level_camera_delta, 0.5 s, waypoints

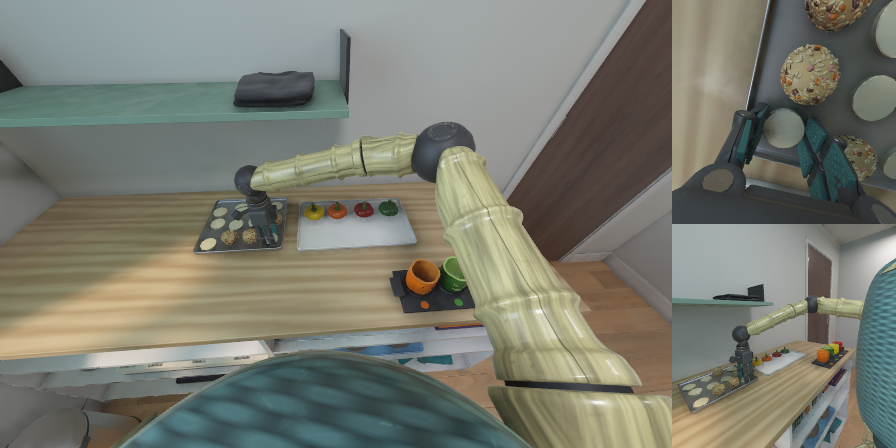R -236 592 525, 0 100 0, -8 0 100, 50. Base. Head 11 45. Camera 1437, 0 71 70, 100 0 0

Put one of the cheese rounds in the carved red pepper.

R503481500500500500494
